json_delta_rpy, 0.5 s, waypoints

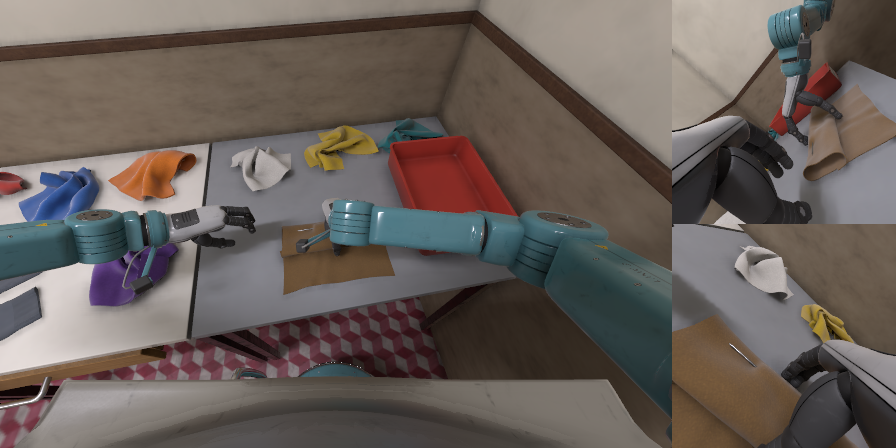R 464 6 18, -1 0 -100, 99 16 -1, 87, tips 15 -4 124, 21 98 125, 4 98 125. L 422 206 78, 25 -35 -91, -43 80 -42, 40, tips 15 -19 124, 21 -74 125, 4 -74 125. Base. Head 0 57. Camera 143 0 556, 54 0 -84, 0 -100 0

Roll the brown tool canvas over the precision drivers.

{"right": {"position": {"x": 2.4, "y": 0.7, "z": -0.2}, "rotation": {"roll": 0.0, "pitch": -0.1, "yaw": 0.0}, "grip": 0.83, "thumb": {"thumb_x": 0.1, "thumb_y": 5.6, "thumb_z": 0.7}, "index": {"index_x": 0.0, "index_y": -2.2, "index_z": 0.2}, "middle": {"middle_x": 0.0, "middle_y": -1.7, "middle_z": 0.0}}, "left": {"grip": 0.42, "thumb": {"thumb_x": 0.1, "thumb_y": 0.8, "thumb_z": 0.1}, "index": {"index_x": -0.7, "index_y": -0.7, "index_z": -0.1}, "middle": {"middle_x": 0.0, "middle_y": 0.2, "middle_z": -0.2}}, "base": {"forward": 0.0, "left": -0.1, "turn_left": 0.0}}
